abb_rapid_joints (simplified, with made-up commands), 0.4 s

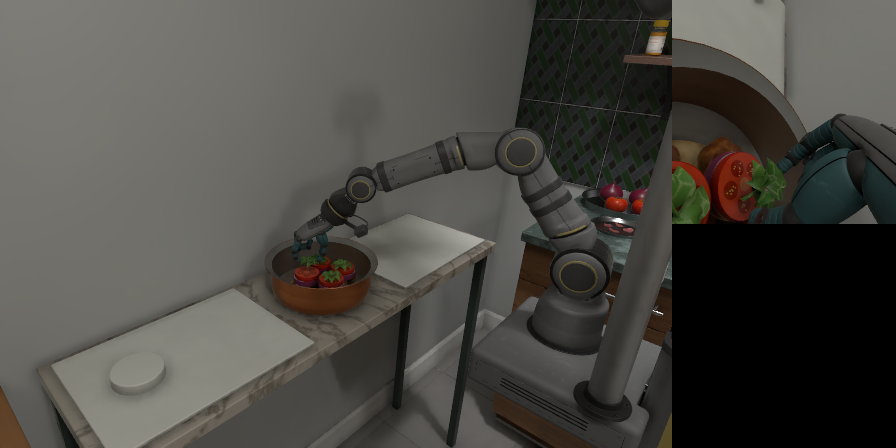R joints -11 30 23 86 -13 27 -23, 548 285 89, 22 -14 -97, 58 82 1, 23, tips 12 14 104, 13 63 105, 5 37 57. Torso joints 451. Base. Camera -152 936 586, 63 -67 -40, -72 -69 2
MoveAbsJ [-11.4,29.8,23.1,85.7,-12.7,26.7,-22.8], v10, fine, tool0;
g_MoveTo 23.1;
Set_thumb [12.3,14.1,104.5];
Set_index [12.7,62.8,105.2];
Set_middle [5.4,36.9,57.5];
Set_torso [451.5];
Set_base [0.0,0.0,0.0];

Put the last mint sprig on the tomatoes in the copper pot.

MoveAbsJ [-11.9,31.2,22.2,87.2,-13.4,23.8,-22.3], v50, fine, tool0;
g_MoveTo 23.3;
Set_thumb [12.3,13.2,104.5];
Set_index [12.6,63.9,105.3];
Set_middle [5.4,36.9,57.6];
Set_base [-0.1,-0.1,0.0];
